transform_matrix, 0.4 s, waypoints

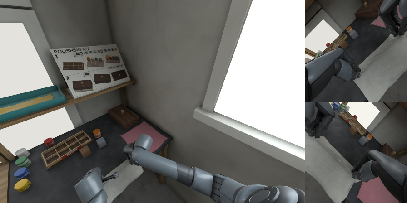R 551 -90 61, -4 -2 -100, 87 50 -4, 0, tips 15 40 124, 24 50 125, 6 50 126, -13 47 121. L 490 84 61, -4 -1 -100, -98 -17 4, 0, tips 14 -37 124, 24 -48 124, 6 -49 125, -13 -48 121. Base. Head -25 32. Camera 131 -38 721, 77 -36 -53, -42 -91 0
right matrix: -0.497 0.867 -0.041 0.551 0.868 0.497 -0.015 -0.090 0.007 -0.043 -0.999 0.061; gripper: 0.000; thumb: 0.015 0.040 0.124; index: 0.024 0.050 0.125; middle: 0.006 0.050 0.126; ring: -0.013 0.047 0.121
left matrix: 0.175 -0.984 -0.039 0.490 -0.985 -0.175 -0.010 0.084 0.003 0.040 -0.999 0.061; gripper: 0.000; thumb: 0.014 -0.037 0.124; index: 0.024 -0.048 0.124; middle: 0.006 -0.049 0.125; ring: -0.013 -0.048 0.121
base: 0.000 0.000 0.000
head: -0.438 0.559

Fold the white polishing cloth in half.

right matrix: -0.497 0.865 -0.067 0.556 0.868 0.496 -0.028 -0.089 0.009 -0.072 -0.997 0.057; thumb: 0.020 0.070 0.111; index: 0.023 0.033 0.118; middle: 0.006 0.041 0.121; ring: -0.012 0.047 0.121
left matrix: 0.177 -0.982 -0.071 0.496 -0.984 -0.177 -0.009 0.088 -0.003 0.071 -0.997 0.058; thumb: 0.020 -0.068 0.110; index: 0.023 -0.032 0.116; middle: 0.006 -0.039 0.120
